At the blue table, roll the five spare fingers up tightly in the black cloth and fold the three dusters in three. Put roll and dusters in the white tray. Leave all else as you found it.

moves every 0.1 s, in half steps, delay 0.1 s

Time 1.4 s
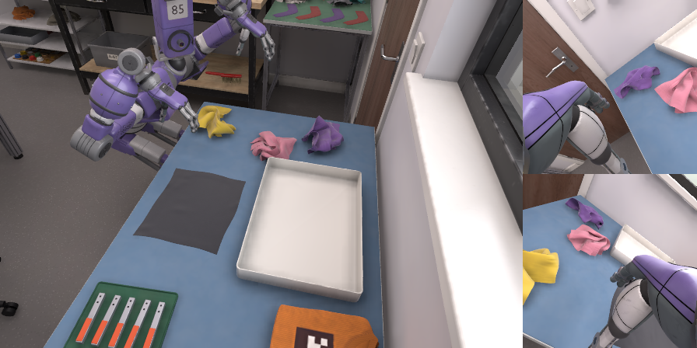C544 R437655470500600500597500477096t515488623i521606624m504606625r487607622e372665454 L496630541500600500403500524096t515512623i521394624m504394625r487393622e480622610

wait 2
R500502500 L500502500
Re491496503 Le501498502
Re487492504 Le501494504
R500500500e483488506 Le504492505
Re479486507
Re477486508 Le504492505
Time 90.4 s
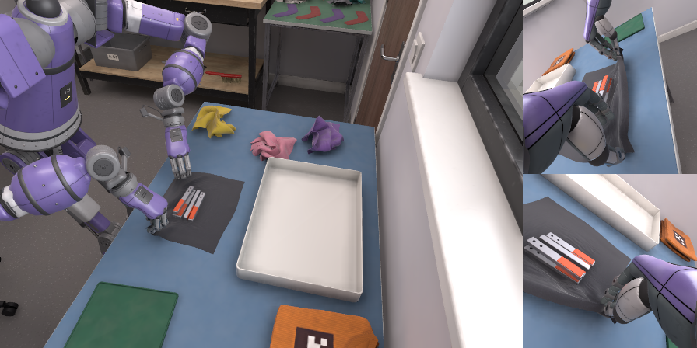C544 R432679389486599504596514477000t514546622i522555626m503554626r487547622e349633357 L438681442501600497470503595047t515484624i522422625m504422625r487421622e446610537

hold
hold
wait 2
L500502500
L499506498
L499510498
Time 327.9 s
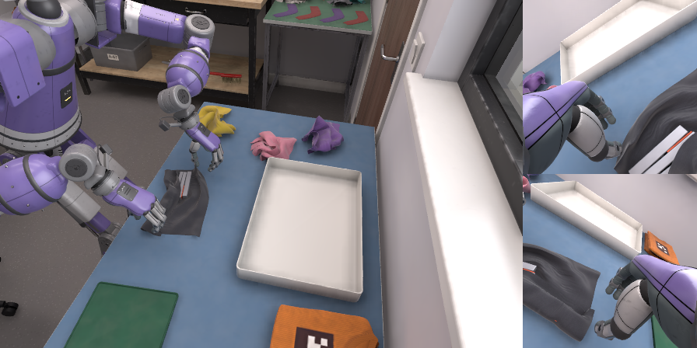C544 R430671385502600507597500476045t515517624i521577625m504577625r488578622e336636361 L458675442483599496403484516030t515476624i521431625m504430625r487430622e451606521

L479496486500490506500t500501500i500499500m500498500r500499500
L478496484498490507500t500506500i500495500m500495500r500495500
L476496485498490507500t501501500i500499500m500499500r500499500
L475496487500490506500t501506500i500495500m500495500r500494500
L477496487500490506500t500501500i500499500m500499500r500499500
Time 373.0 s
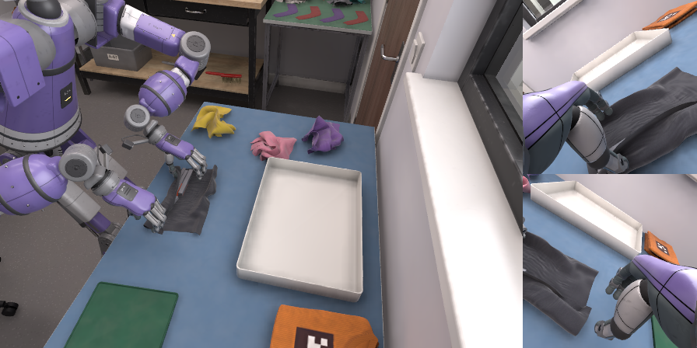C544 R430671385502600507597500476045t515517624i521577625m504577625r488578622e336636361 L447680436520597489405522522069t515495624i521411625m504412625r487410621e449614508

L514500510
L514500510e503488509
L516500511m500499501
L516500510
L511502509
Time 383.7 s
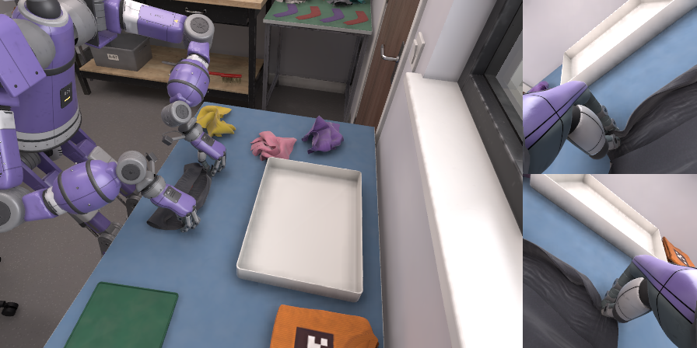C544 R451686395502600499597498477000t514544624i520549625m504558625r487548622e357650374 L465687446501600499403501523000t515467623i521455624m504454624r488453622e451605519

Rt507533480i498477488 Lt505463482
Rt508530482m502489495r500499500 Lt505462482
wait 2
R500502500
R500500500 L502502499
R500498500 L502500499
L502498499
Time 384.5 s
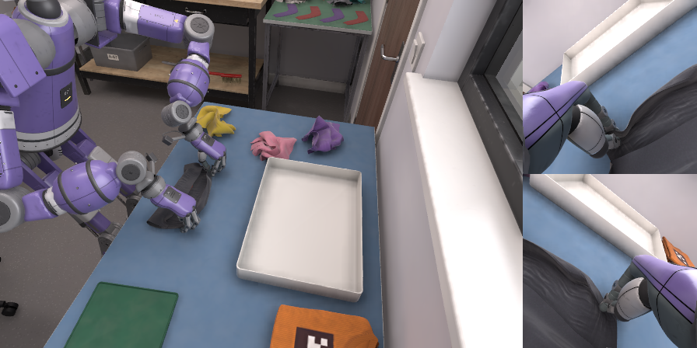C544 R451686395502600499597498477000t512550621i521544624m504559625r487548622e357650374 L465687446501600499403501523000t515467624i521455624m504454625r488453622e451605519

hold
hold
hold
R501498502
R499496503 L498498501
R498492501501500497500 L498492501501500497500
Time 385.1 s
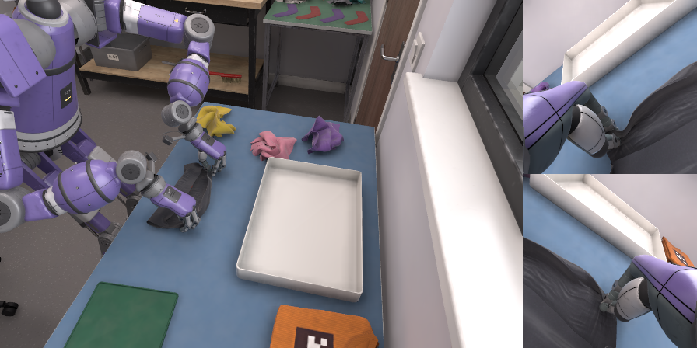C544 R451686395502600499597498477000t512550621i521544623m504559625r487548622e357650374 L466686446501600499403502523000t515467624i521455624m504454625r488453622e451605519

R496488499 L496488501
R494484502499502496500 L494488500499500498500
R494484502 L494488502499500496500
R494484502499500496500 L494488502
R492486501 L492488503499500496500
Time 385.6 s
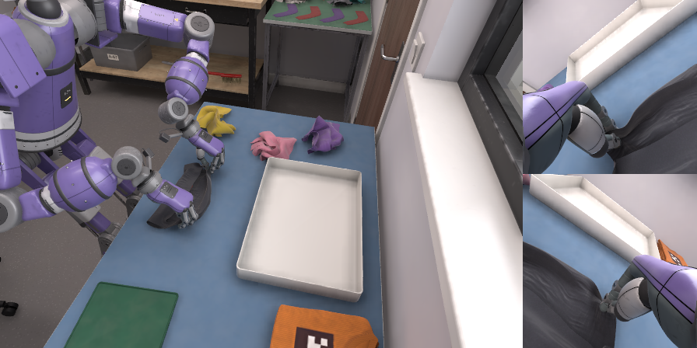C544 R450682396504600499597496476000t512550621i521544623m504559625r487548622e356650373 L465683446504600499403504523000t515467624i521454624m504454625r488453622e451604520

R490486501499500496500 L492488501499500496500
R491486503499500496500 L490488501499500496500
R489486504501500496500 L490488501499500496500
R487488504501500496500 L491490503501500496500
R486490503499500496500 L491492503501500496500
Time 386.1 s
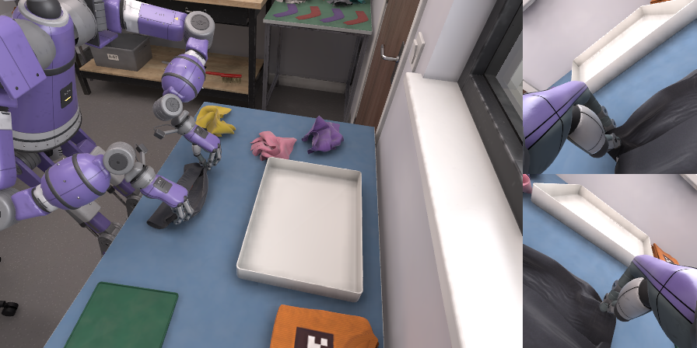C544 R448678396508600499597492476000t512550621i521544623m504559625r487548622e353649372 L462680447508600498403508523000t515467624i521454624m504454625r488453622e451603521

R488492502 L491492503499500496500e501494497
R492494501499500498500 L492496501
R496496501 L496498499
L498500501
hold
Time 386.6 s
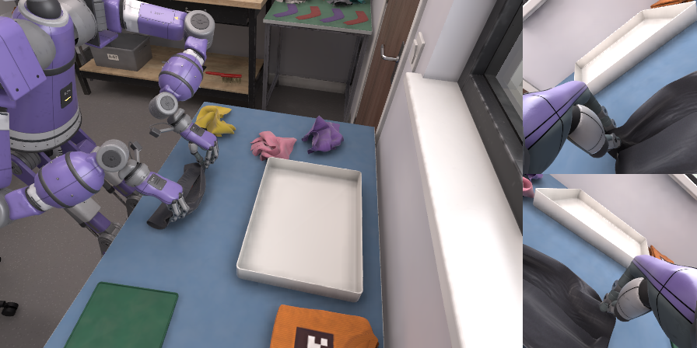C544 R445677397510599498597490476000t512550621i521544623m504559625r487548622e351649372 L460679447510600498403510523000t515467624i521454624m504454625r488453622e452603521

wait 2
R498500501 L498500501499500498500
R496498499 L496498501
R492494501 L495498504
R490492501 L493496504499500498500
R487492500499500503500 L491494503
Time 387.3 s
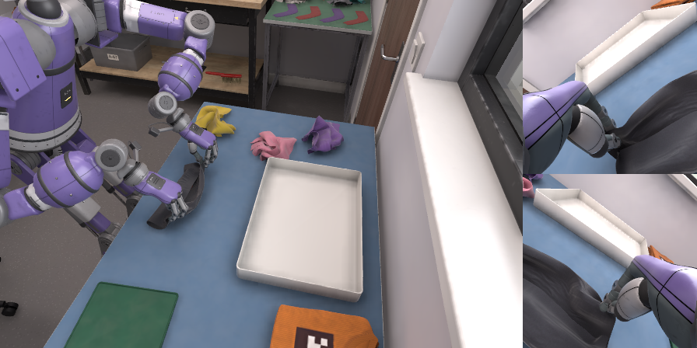C544 R445676397510599498597490476000t512550621i521544623m504559625r487548622e350649371 L460678448511599497403511523000t515467624i521454624m504454625r488453622e452603521

R485492501 L489494504501502497500
R484492501501500502500 L489494506501502496500
R484494501501500504500 L489496506
R484496501 L489498506499500498500
R484498501 L489500504499500498500
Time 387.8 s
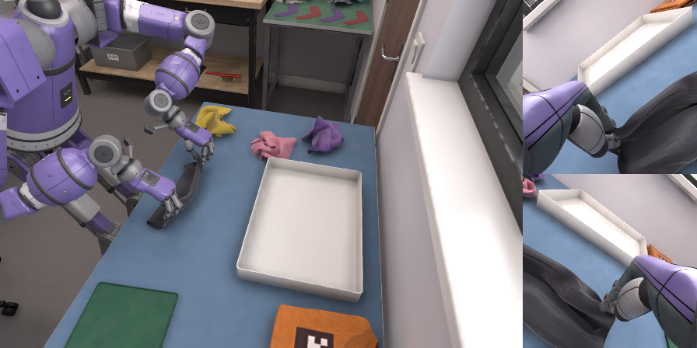C544 R441674397508600498597492476000t512550621i521544623m504559625r487548622e348648370 L457677449513599497404513524000t515467624i521454624m504454625r488453622e451603521

R484498501501500502500 L489500504
R484500501 L487500504499498498500
R486502503501500502500 L487500506
R484502503501500502500 L487502504499500498500
R484504501 L489504504e501498496
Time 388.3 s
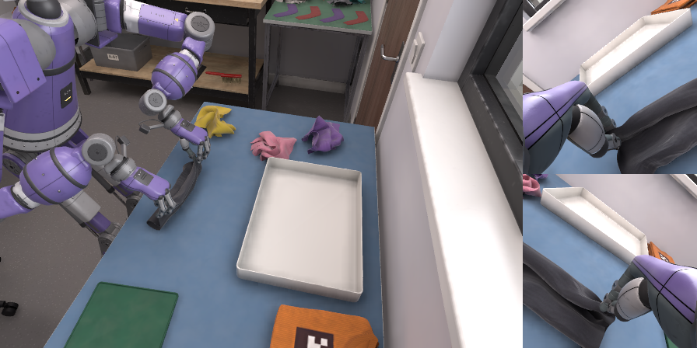C544 R436674398507600499597493476000t512550621i521544623m504559625r487548622e345647369 L454677450515599497404515523000t515467624i521454624m504454625r488453622e451605522

R484506501501500502500 L487504504499500498500e499504496
R484506503501500502500 L487504504e499506498
R484506503 L487506504499500498500
R486506503501500502500 L489504504
R486508503 L489506504499500498500
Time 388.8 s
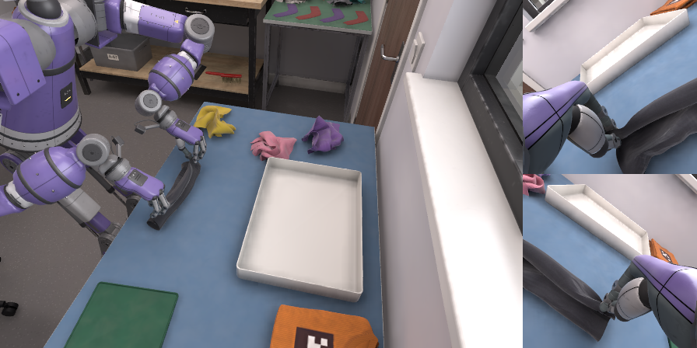C544 R432675398505600499597495476000t512550621i521544623m504559625r487548622e341646369 L451678451517599496404517523000t515467624i521454624m504454625r488453622e451606521

R490506501499500503500 L492504503
L494502502
R498502501
hold
hold
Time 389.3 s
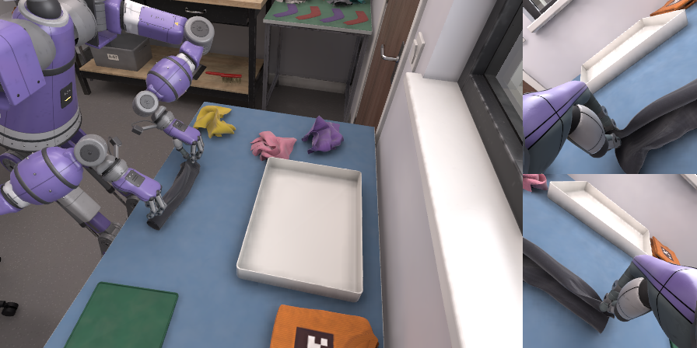C544 R430676399504600499597496476000t512550621i521544623m504559625r487548622e340645369 L449679452517598496404518523000t515467624i521454624m504454625r488453622e451607521

hold
L500502500
R496502501501498502500 L498502501
R492504501 L496504501
R490506501503500501500 L496506501
R488510502503500503500 L494506502
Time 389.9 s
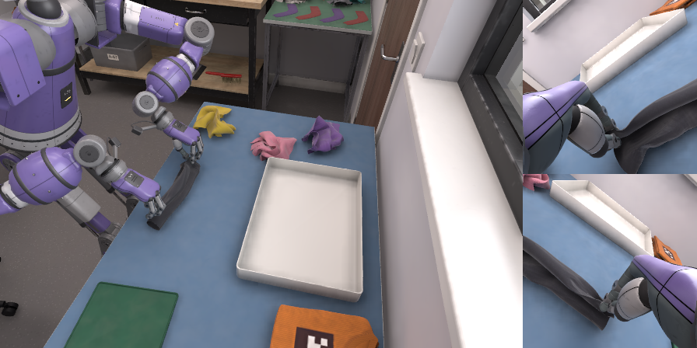C544 R429677399503600499597497477000t512550621i521544623m504559625r487548622e339645369 L449679452517598496404518523000t515467624i521454624m504454625r488453622e450608521

R489512504501500504500 L494506502
R489512504499500504500 L494506502
R487512504 L494506502
R488512502501500502500 L492506503
R490514501501500502500 L492506503
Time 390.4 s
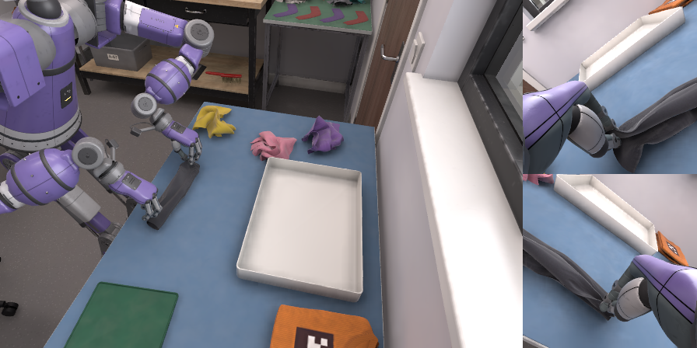C544 R425680400500600500597500477000t512550621i521544623m504559625r487548622e336645369 L447681452517598496404518523000t515467624i521454624m504454625r488453622e450609521

R492514501501500502500 L494506502
R492512503501500502500 L494504502
R494508502 L496502501
R496506501 L497502499
hold
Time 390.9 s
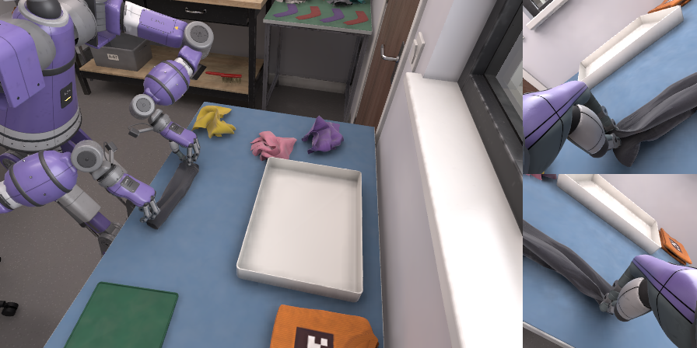C544 R423683400499600500597501477000t512550621i521544623m504559625r487548622e334644370 L445682453517598496404518523000t515467624i521455624m504454625r488453622e450611520

hold
hold
R497502499t508525485i498485491m501489495r500501500 L498500501t504465484i498517491m501508495r500499500
R496502499t505509495i499498498m500495497r500506500 L494498502t502479493i499503498m500499498r500493500
R494500502t504490502i500512502m500500499r500510500 L494500502t500495499i500491501m499488501r500487500e501494496
R494500502t503488503m500497500r500507500 L494500502t499496501i501490502m499492501r500493500e503494495
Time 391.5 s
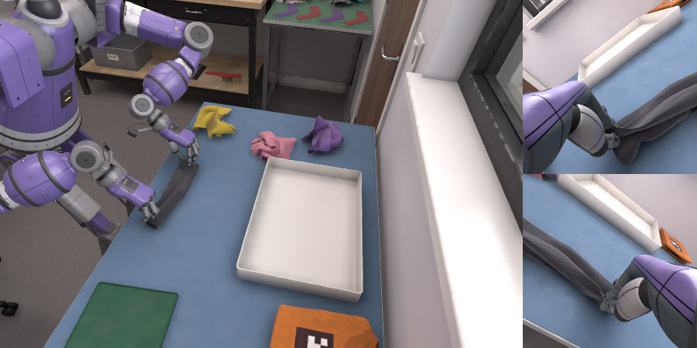C544 R423683400499600501597501477000t511550621i520546623m504559625r487551622e334644370 L445682453517598496404518523000t516465624i520451625m505451625r488449622e449611520

R494500502t505480504i500516502m500502500r500509500 L496500501t499503501i501487501m500489501r500492500e501498497
R494500502t506481504i501514502m500499500r500504500 L494500502t500502501i500493500m500496500r500498500
R494500500t504484502i500517501m500506500r500508500 L494500502t500507500i500493499m500493500r500493500
R494502500t500497500i500511501m501503500r500503500 L494500502t500502500i500500499m500499500r500499500
Rt499497500i500514501m501508500r500507500 L494500500t500506500i500495500m500495500r500494500
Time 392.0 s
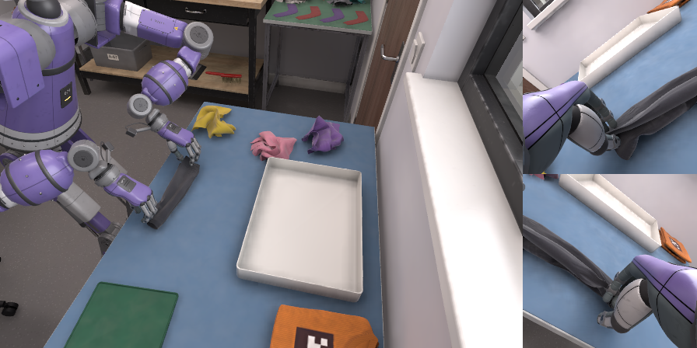C544 R421683401499600501597501477021t516527625i521563624m504563626r487563622e332644369 L443682453517598496404518523015t515468625i521438625m504438625r487438622e449611520

R496500501t499499500r500504500 L494500500t500502500i500499501m500498500r500498500
R494500502t499496500i500511500m500508499r500506500 L494500500t500507500i500493501m500493500r500493500
R494500502e498494494 L494500502t500502500i500499500m500498500r500498500
R494502502t500495500i500508500m500506499r500505500 L494500502t500506500i500494500m500494500r500494500
R496502499 L494500502t500505500i500495500m500495500r500495500
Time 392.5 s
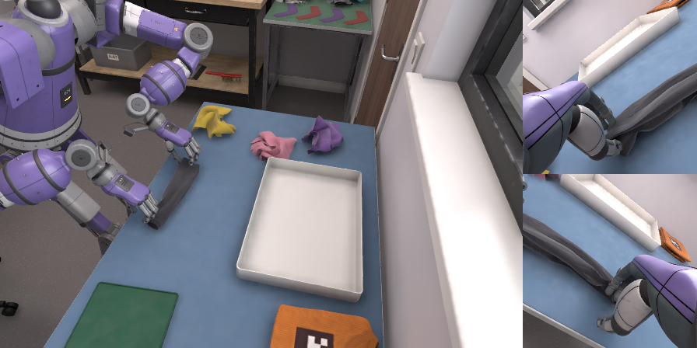C544 R419683401499600500597501477035t515524625i521576625m504574625r487570622e331643369 L442682454517598496404518523025t515473625i521433626m504433625r487432622e449612519

Ri500503501m500502500 Lt500505500
R498500501i500501501m500500501 Lr500498500
Ri500500501m500499501
Ri500499501m500498501
Ri500498500m500497500
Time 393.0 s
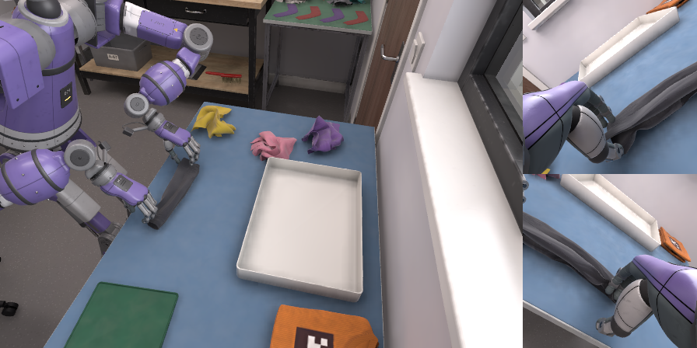C544 R419683401499600500597501477041t515521625i521578626m504576625r487573622e330642369 L441682454517598496404518523036t515478625i521428626m504428626r487427622e449612519

Ri500497500m500497500
Rm500497500
Ri499498500
Ri499498500
hold
hold
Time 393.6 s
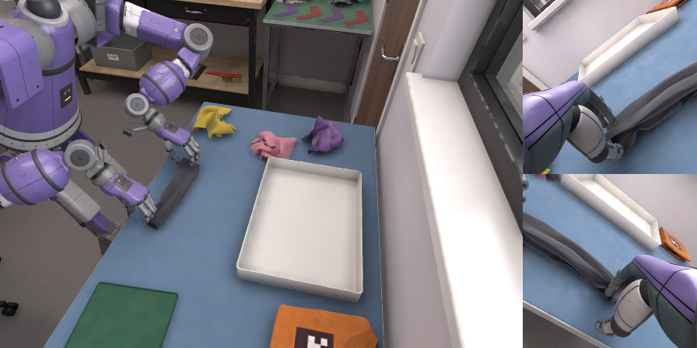C544 R419683401499600501597501477036t515521625i520572626m504572626r487573622e330642369 L441682454517598496404518523036t515478625i521428626m504428626r487427622e449612519

hold
L499500498503500501500
Ri501500499m500499499
L501500496501500502500
L501500496499502504500
Ri500501500m500501500 L501500496499502504500
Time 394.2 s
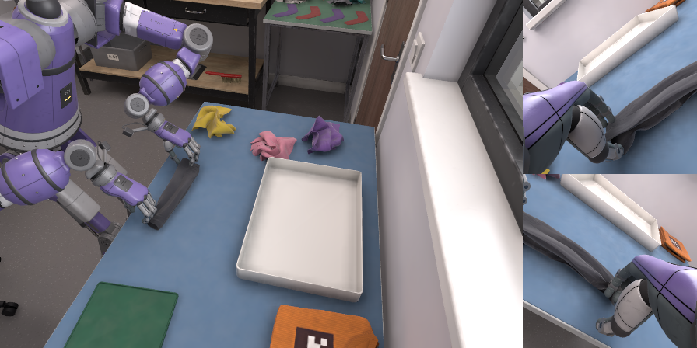C544 R419683401499600501597501477035t515521625i521571625m504571625r487573622e330642369 L441682453516599497404516524036t515478625i521428626m504428626r487427622e449612519

L500500494502500506500
L499500492502500506500
Ri500501501 L499500492502500506500
L500500494
L500500494499500504500
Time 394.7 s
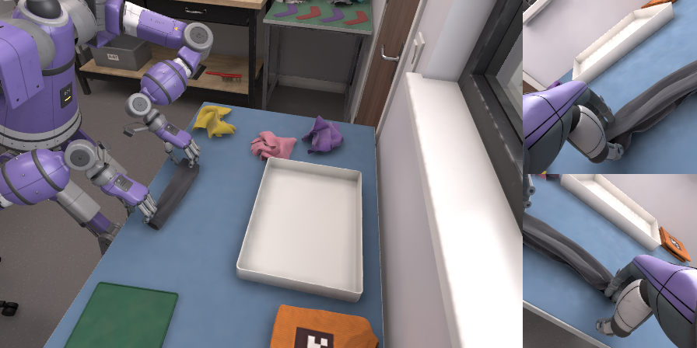C544 R419683401499600501597501477036t515521625i521572625m504572625r487573622e330642369 L441682451511599498404511524036t515478625i521428626m504428626r487427622e450611518

L500500494500500506500
L500500494502500506500
L500498494502500506500
L500498494502500506500
L500500494502500506500
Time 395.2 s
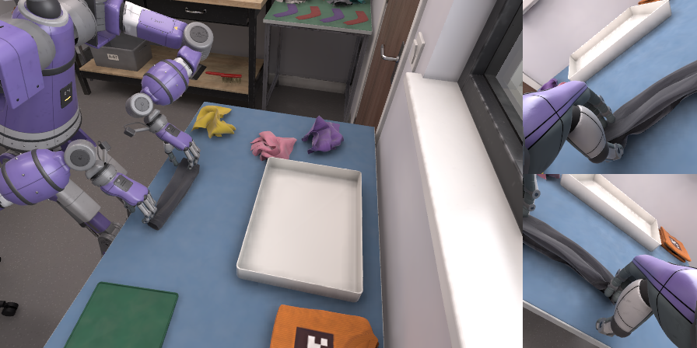C544 R419683401499600501597501477036t515521625i521572626m504572625r487573622e330642369 L440682450506600499403506524036t515478625i521428626m504428626r487427622e450611518

L499500492500500506500
L500500494
L500500494501500504500e502494493
L498500494502500506500e504492492
L498498494503500508500
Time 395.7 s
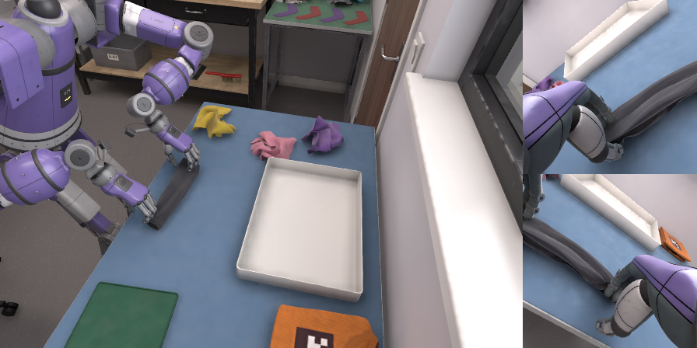C544 R419683401499600500597501477036t515521625i521572626m504572625r487573622e330642369 L440682448501600500403501524036t515478625i521428626m504428626r487427622e450610517

L496498495502500506500
L496498493502500506500
L496500493502500506500
Ri499500500 L496498495500500506500
Ri499500500 L496498495500500506500
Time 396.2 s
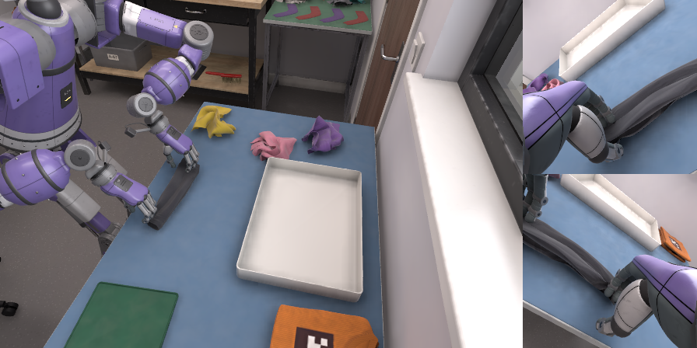C544 R419683401499600501597501477036t515521625i521572626m504572625r487573622e330642369 L439682446496600502403495524036t515478625i521428626m504428626r487427622e450609516

Ri500500499 L496498495502500506500
Ri500500499 L494500496502500506500
Rm500500501 L494500496501500504500
L492500496501500504500
L492500496501500504500
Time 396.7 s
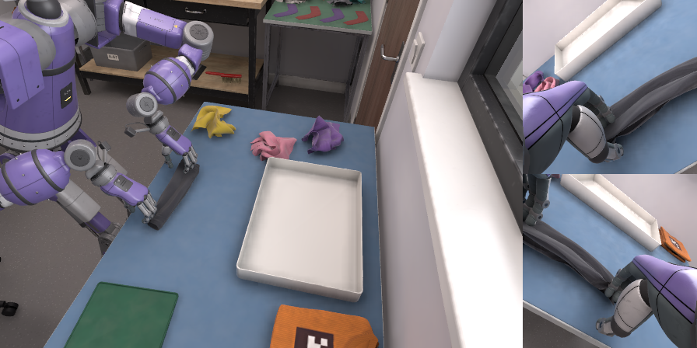C544 R419683401499600500597501477036t515521625i521572625m504572625r487573622e330642369 L437681445491600503403490524036t515478625i521428626m504428626r487427622e450609515

L492500494501500504500
Ri500501501 L488500496499500504500
L484500497499500504500
Ri501500501 L483500499501500504500
L482500497
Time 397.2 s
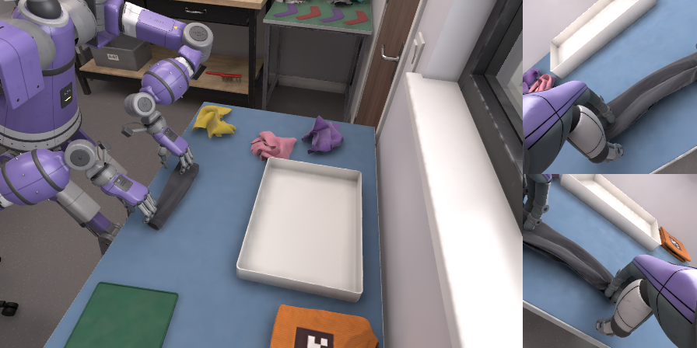C544 R419683401499600501597501477036t515521625i521573625m504572626r487573622e330642369 L434681444487599503404487524036t515478625i521428626m504428626r487427622e450610514

L482500497
L485500499e499500490
L485502501e499498492
L485504501
L485504499
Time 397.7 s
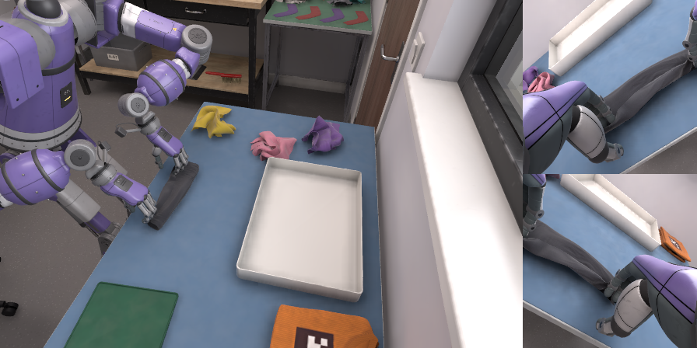C544 R419683401499600501597501477036t515521625i521572626m504572626r487573622e330642369 L430681444487599504404486524036t515478625i521428626m504428626r487427622e450610511

L485504499
L484504501
Ri499501500 L484506503
Ri499501499 L486508503
L488508502
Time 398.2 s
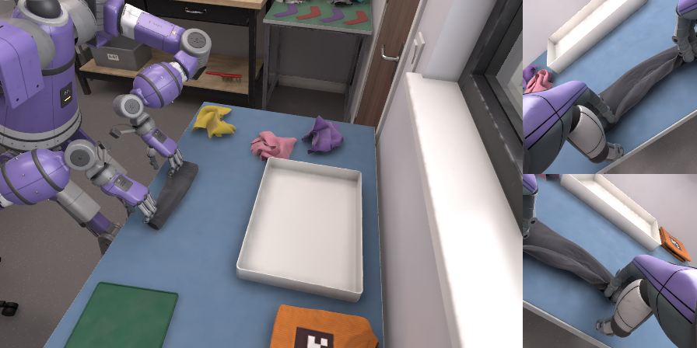C544 R419683401499600501597501477036t515521625i521572626m504572626r487573622e330642369 L425683444486599504404486524036t515478625i521428626m504427626r487427622e449613510

L490506501
L492504501
Rm500500499 L496502499
hold
hold
R502498499503500501500 L500500500
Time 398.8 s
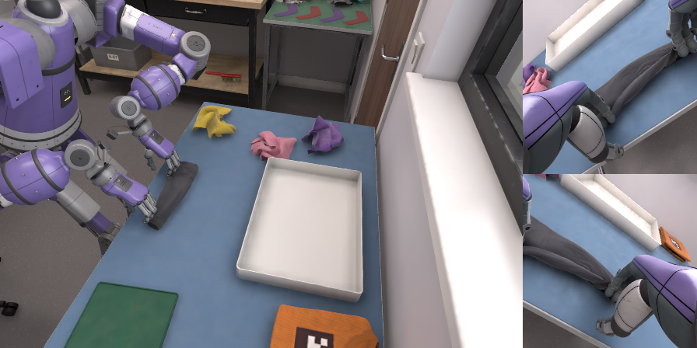C544 R419683401499600501597501477036t515521625i521573625m504572625r487573622e330642369 L423684445487599504404486524036t515478625i521428626m504427626r487427622e448615509

R502494499
R502490499503500501500i501500501
R500484500505500503500
R502482499508500504500
R503482497506500504500i500499500
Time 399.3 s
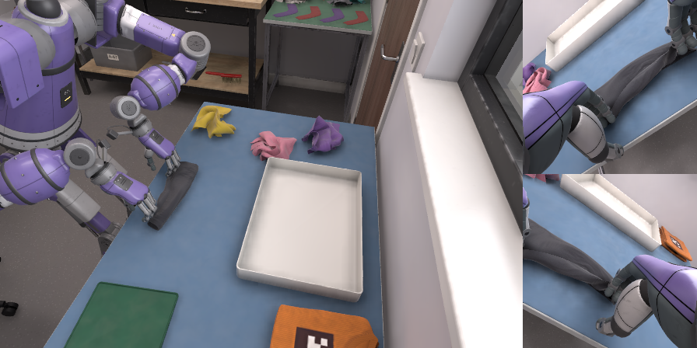C544 R419681401497600503597503477036t515521625i521573626m504572625r487573622e331641368 L423684445487599504404486524036t515478625i521428626m504427626r487427622e448615509

R508484497504500505500
R508488499504500507500
R513490500503500508500
R517492501503500508500
R522494501502500506500
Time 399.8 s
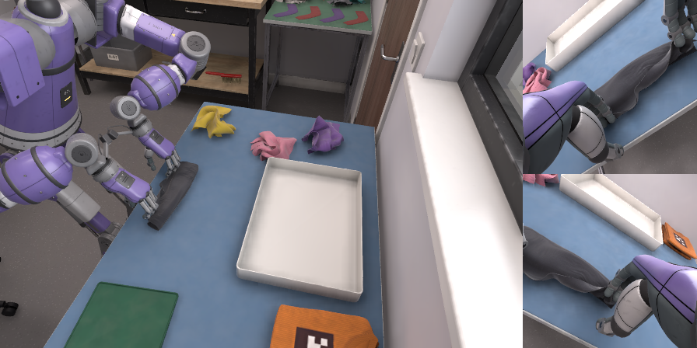C544 R421677401492599507597509477036t515521625i521572626m504572625r487573622e336641366 L423684445487599504404486524036t515478625i521428626m504427626r487427622e448615509

R522496501502500506500
R515496501
R509498501501500502500
R504500501
hold
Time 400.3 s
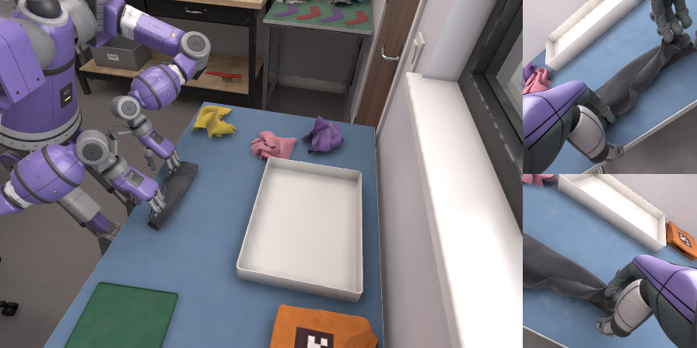C544 R425676401488599509596514477036t515521625i521572626m504572625r487573622e343644366 L423684445487599504404486524036t515478625i521428626m504427626r487427622e448615509

hold
hold
R498500501
R494500502499500503500
R490500501
R488500502
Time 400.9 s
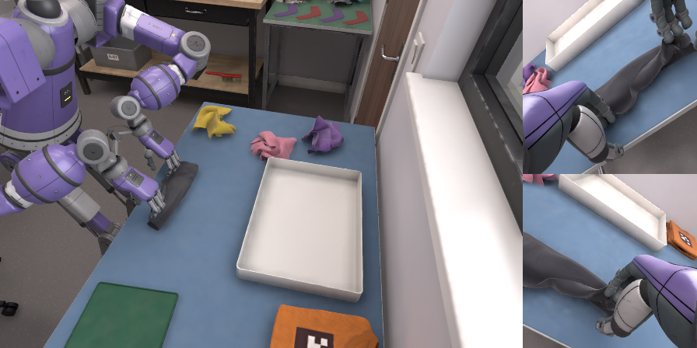C544 R424676402487599508596515477036t515521625i521572626m504572625r487573622e344644367 L423684445487599504404486524036t515478625i521428626m504427626r487427622e448615509

R485500501501498502500
R484500501501498504500
R484502501501500504500
R484502503499500504500
R484502503500500506500
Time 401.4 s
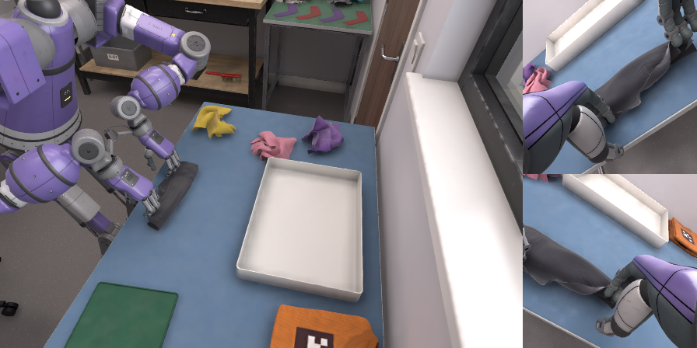C544 R420676402485598509596517478036t515521625i521572626m504572625r487573622e341642366 L423684445487599504404486524036t515478625i521428626m504427626r487427622e448615509

R486504503503500508500
R486506503503500508500
R486506503502498506500
R486506503502498506500
R486506503502500506500
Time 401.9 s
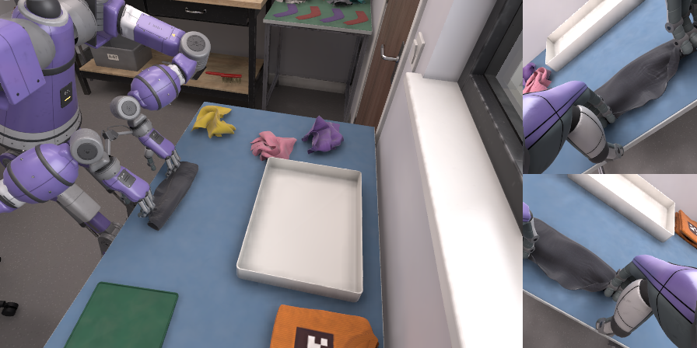C544 R416677403479597510595523479036t515521625i521572626m504572625r487573622e340642365 L423684445487599504404486524036t515478625i521428626m504427626r487427622e448615509

R486508503
R486508503499500504500
R488508502499500504500
R490508501501500504500
R492506501
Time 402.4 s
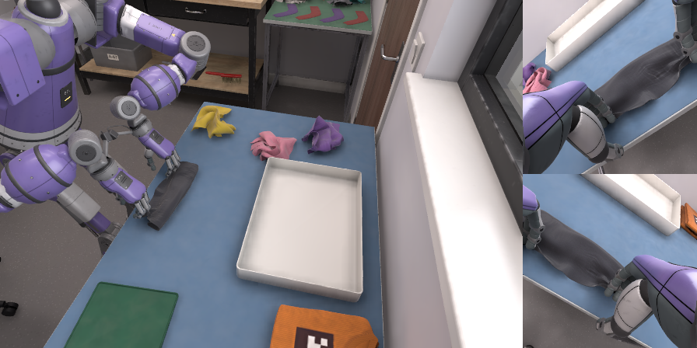C544 R413679404475596511594527479036t515521625i521572626m504572625r487573622e338641365 L423684445487599504404486524036t515478625i521428626m504427626r487427622e448615509

R494504500
hold
hold
hold
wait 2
R498500501501500502500 L498500501501500502500
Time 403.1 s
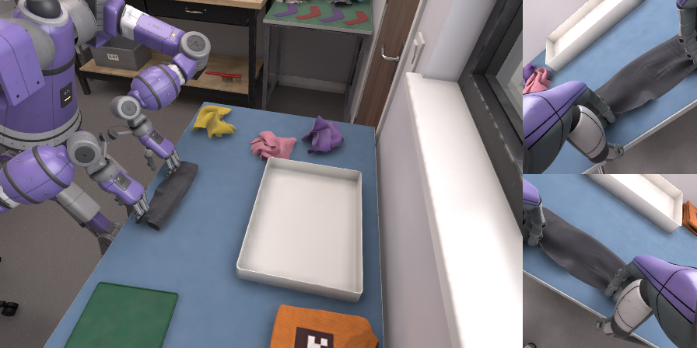C544 R412680404474596511594528479036t515521625i521572626m504572625r487573622e337641365 L423684445487599504404486524036t515478625i521428626m504427626r487427622e448615509

L494500502
R494500502501500504500 L491500503499500503500
R492498503502500506500 L486500503499500504500
R492498503502500506500 L486498503
R494496502501500508500 L486494503501500504500t500501500i500499500m500499500r500499500
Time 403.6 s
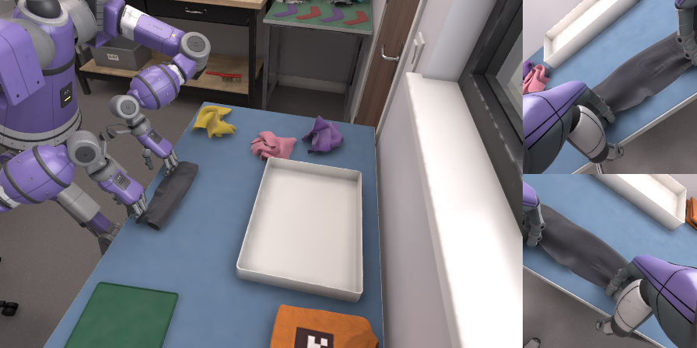C544 R410680404471595512593531479036t515521625i521572626m504572625r487573622e337641365 L421684445484599504404483524036t515478625i521428626m504427626r487427622e448615509

R496492501501500508500 L487488504502500506500e503492497
R500486500503500508500 L491482505502500506500t500501500r500499500
R500482500502500506500 L495478504501500504500t500502500i500498500m500499500r500498500
R500480500501500504500t500499500i500501500m500501501r500501500 L497476503501500504500
R502482499 L499478503t501503500i500498500m500498500r500498500
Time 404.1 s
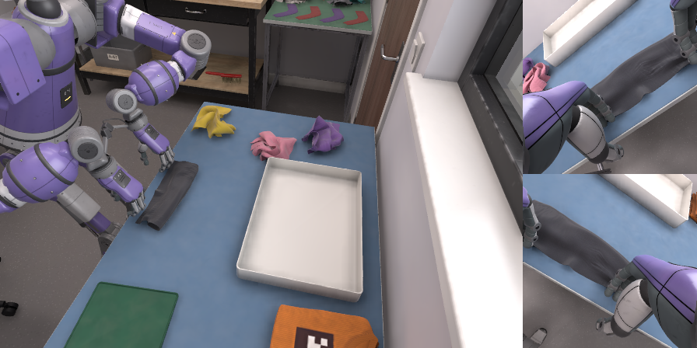C544 R409676404465593513591537480036t515521625i521572626m504572625r487573622e341641365 L418679446480598505405480523039t514480625i521426626m504426626r487425622e449614509

R504482499t500498500i500503500m500502500r500502500 L501480504498500501500t501501500
R506482498t500498500m500502500r500502500 L503478503t500503500i500497500m500497500r500497500
R509480497501500497500 L506480504497500499500t500501500i500499500m500499500r500499500
R513480496501500496500t500496500i500504500m500504500r500504500 L508480504496500499500t500504500i500496500m500496500r500496500
R513482496500500494500t500498500i500501500m500502500r500502500 L509480503496500499500t500502500i500499500m500499500r500499500
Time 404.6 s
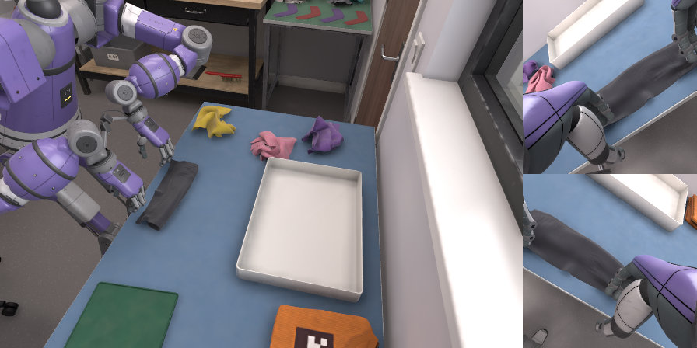C544 R411671404466593514591536480041t515519625i521575626m504575625r487576622e344641364 L419674447480598503405480524044t515483625i521423626m504423626r487423622e450611511

R514482497500500494500t500494500i500505500m500505500r500505500 L509482503495500497500t500504500i500496500m500496500r500496500e506482511
R514484497500500494500t500498500i500501500m500501500r500501500 L509486503t500502500i500499500m500499500r500499500
R509488497t500496500i500504500m500504500r500504500 L507490502497500499500t500503500i500497500m500497500r500497500
R506492498499500496500 L504494501497500499500
L503496501
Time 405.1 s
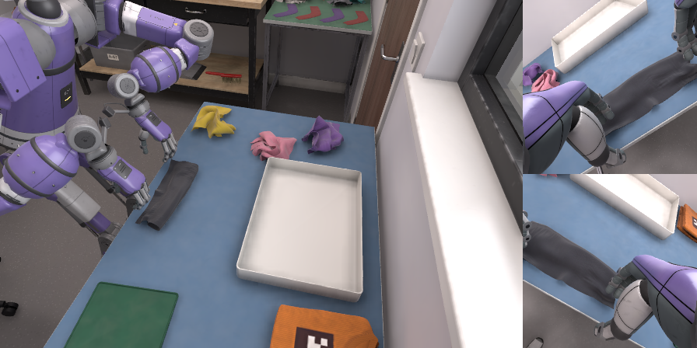C544 R414667403470595514593532480052t515514625i521580626m504580625r487581622e346641363 L421670448481598500405482525053t515487625i521419626m504419626r487419622e451607514

hold
hold
hold
R502500499 L504500499
R506500500501500497500t500499500i500501500m500501500r500501500 L508500497499500498500t500501500i500499500m500499500r500499500
R510500499500500494500 L511500496497498497500
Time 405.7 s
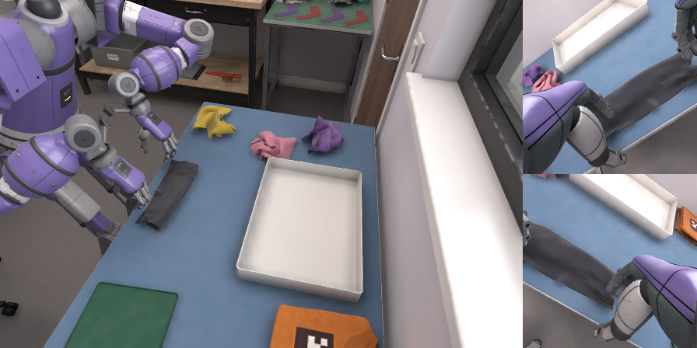C544 R415667403472595513593531480054t515512625i521581626m504582625r487582622e346641363 L422670448482598499405482525055t515488625i521418626m504418626r487418622e451607515

R515502499499502492500t500498500i500502500m500501500r500501500 L516502497496498495500t500502500i500498500m500498500r500498500
R519502500501502491500m500501500 L522502495496500495500
R521504499501500489500m500501500r500501500 L525500494496500495500t500502500m500498500r500498500
R523504499500500487500m500501500 L525500492494500494500
R521504499500502487500t500499500m500501500r500501500 L525502492494500494500t500502500i500498500
